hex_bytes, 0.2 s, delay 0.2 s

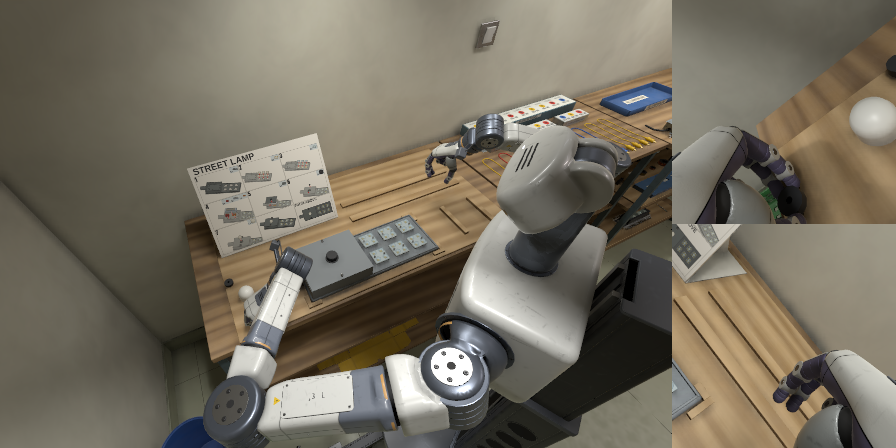R 308 674 844, 0 100 0, -71 0 71, 42, tips 15 18 124, 24 75 126, 6 75 125, -10 40 66, -21 39 60. L -223 816 431, 0 100 0, 91 0 42, 19, tips 15 -28 124, 25 -63 126, 6 -63 125, -10 -41 58, -22 -41 52. Base. Camera 854, -3 72 69, 100 4 0

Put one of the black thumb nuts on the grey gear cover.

8008008008008008008FC80080080080080080080080080080080080080080080081FA3770A7F48227FEF3F8097E67FD7F88117F47F78127FB7F47F67FA800800800800800800
